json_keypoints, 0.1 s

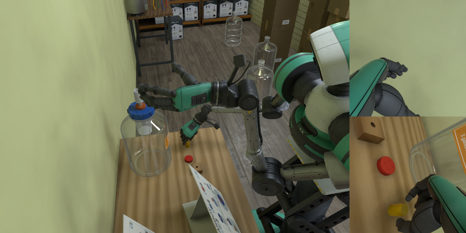R 448 -459 723, 21 -25 -94, 78 63 1, 23, tips 15 21 124, 15 73 125, 6 44 73, -10 40 66, -21 39 60. L 567 30 1432, 64 -75 16, -77 -63 13, 96, tips 15 12 123, 21 -106 124, 4 -106 125, -13 -107 122, -28 -104 102. Base. Camera 571 617 1763, -5 -78 -62, -99 11 -7
{"right": {"points": [422.7, -429.0, 836.4, 431.9, -472.5, 722.9, 465.1, -445.6, 723.3], "thumb": [15.3, 20.6, 124.3], "index": [15.4, 73.1, 125.3], "middle": [6.3, 43.5, 73.5], "ring": [-9.7, 40.5, 66.0], "little": [-21.4, 39.4, 59.5]}, "left": {"points": [490.0, 120.3, 1412.9, 522.7, -6.1, 1439.6, 611.6, 66.9, 1424.6], "thumb": [15.0, 12.0, 123.1], "index": [21.1, -105.7, 124.2], "middle": [4.0, -106.2, 125.3], "ring": [-12.6, -106.9, 121.5], "little": [-28.1, -104.4, 102.2]}, "base": [0.0, 0.0, 0.000]}

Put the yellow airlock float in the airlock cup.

{"right": {"points": [422.7, -429.0, 833.9, 434.2, -470.8, 720.5, 463.0, -447.5, 720.9], "thumb": [15.4, 23.2, 123.6], "index": [15.4, 70.2, 124.6], "ring": [-9.7, 40.4, 65.6], "little": [-20.6, 39.4, 59.8]}, "left": {"points": [489.8, 120.1, 1413.0, 522.5, -6.4, 1439.7, 611.4, 66.7, 1424.7]}}
